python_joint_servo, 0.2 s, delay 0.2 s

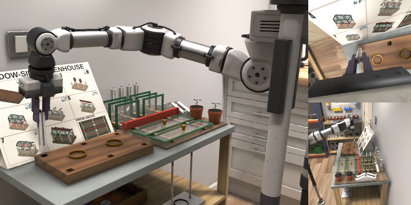R joints -12 103 -94 71 94 -89 85, 694 460 154, 18 -1 -98, -4 -100 0, 17. Torso joints 604. Base. Camera -202 957 446, 65 -72 -25, -74 -67 1
arm.servo_j([-0.212, 1.803, -1.648, 1.245, 1.635, -1.558, 1.490])
arm.gripper.move(0.017)
torso.move(0.604)
base.move(0.000, 0.000, 0.000)

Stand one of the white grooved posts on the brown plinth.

arm.servo_j([-0.203, 1.781, -1.656, 1.270, 1.616, -1.540, 1.508])
arm.gripper.move(0.000)
